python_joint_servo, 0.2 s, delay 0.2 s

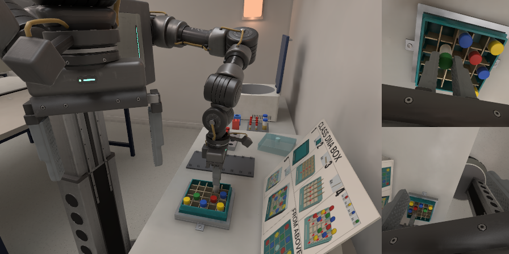R joints 145 59 -134 131 -77 23 -148, 380 -400 1240, 0 0 -100, -84 -55 0, 110. L joints 83 -4 -114 93 -67 -8 12, 422 -5 952, 0 0 -100, 8 -100 0, 19. Torso joints 904. Base. Camera 567 -594 1391, -33 86 -39, 94 35 -3
right.servo_j([2.530, 1.024, -2.331, 2.293, -1.350, 0.401, -2.590])
right.gripper.move(0.110)
left.servo_j([1.447, -0.063, -1.983, 1.631, -1.175, -0.143, 0.202])
left.gripper.move(0.019)
torso.move(0.904)
base.move(0.000, 0.000, 0.000)

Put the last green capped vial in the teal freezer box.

left.servo_j([1.388, -0.073, -2.022, 1.567, -1.135, -0.186, 0.153])
left.gripper.move(0.013)
